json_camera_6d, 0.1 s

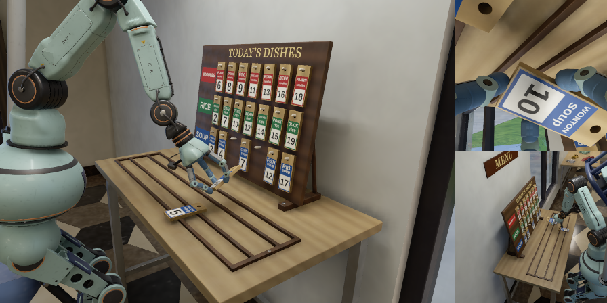R -33 94 931, 58 80 14, 64 -55 54, 48, tips 0 -30 145, 30 16 146, -29 15 146. Base. Camera 1201, 1 -96 -29
{"arm": {"position": [-0.033, 0.094, 0.931], "rotation": [-0.509, 0.224, 0.831, 0.637, -0.551, 0.539], "gripper": 0.048, "thumb": [0.000, -0.030, 0.145], "index": [0.030, 0.016, 0.146], "middle": [-0.029, 0.015, 0.146]}, "base": [0.000, 0.000, 0.000]}

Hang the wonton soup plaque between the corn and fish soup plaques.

{"arm": {"position": [-0.009, 0.082, 0.966], "rotation": [-0.466, 0.166, 0.869, 0.528, -0.736, 0.424], "gripper": 0.034, "thumb": [0.000, -0.020, 0.142], "index": [0.011, 0.009, 0.139], "middle": [-0.010, 0.008, 0.139]}, "base": [0.000, 0.000, 0.000]}
